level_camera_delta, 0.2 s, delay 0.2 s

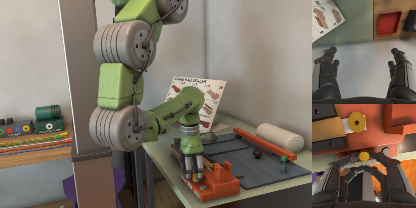R 93 426 794, 0 100 0, 15 0 -99, 17, tips 17 -16 146, 18 18 146, -18 4 141, -18 -5 141. L -147 144 1643, -2 97 26, -99 2 -15, 126, tips 18 74 147, 18 -74 147, -18 -74 147, -18 74 147. Base. Camera 472, -1 22 98, 100 6 0

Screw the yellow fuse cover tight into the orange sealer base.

R498499500500508500485t501535479i500453467m500467476r500533476 L500500500 B500500500
